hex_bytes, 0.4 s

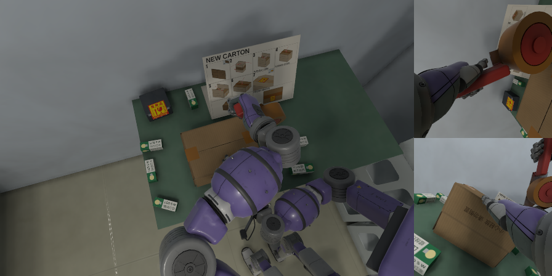R 100 855 143, -25 88 40, -33 -47 82, 31, tips 56 104 74, 26 145 96, 10 155 100, -19 148 94. L 65 592 297, -63 75 22, -12 19 -97, 0, tips 62 -97 79, 21 -36 75, 5 -38 70, -12 -40 65. Base. Camera 987, 0 94 35, 100 0 0

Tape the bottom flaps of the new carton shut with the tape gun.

800800800800800800B748008008008027E38017D47F87FB80C7E98238137B377D7C473788BFFF800800800800800800800800800800800800800800800
